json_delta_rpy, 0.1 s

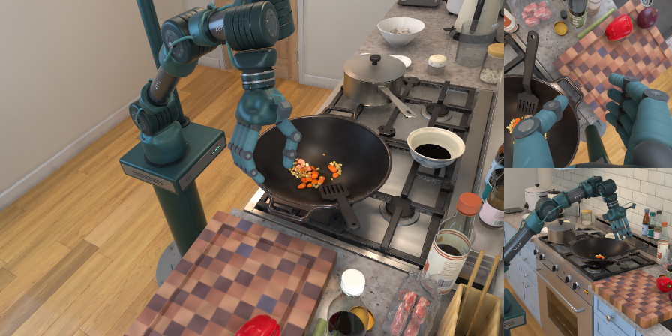R 646 -279 1192, 23 -31 -92, -58 -80 12, 57, tips 0 -40 144, 35 36 147, 12 35 147, -12 35 147, -35 35 147. Camera 925 -725 1655, -44 61 -66, 86 50 -10

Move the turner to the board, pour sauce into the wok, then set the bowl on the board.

{"arm": {"position": {"x": 16.1, "y": 9.7, "z": -7.6}, "rotation": {"roll": 0.2, "pitch": -1.7, "yaw": -3.2}, "grip": 0.37, "thumb": {"thumb_x": 0.0, "thumb_y": 7.8, "thumb_z": -0.4}, "index": {"index_x": 0.0, "index_y": -4.2, "index_z": 0.0}, "middle": {"middle_x": 0.0, "middle_y": -4.2, "middle_z": 0.0}, "ring": {"ring_x": 0.0, "ring_y": -4.2, "ring_z": 0.0}, "little": {"little_x": 0.0, "little_y": -4.2, "little_z": 0.0}}}
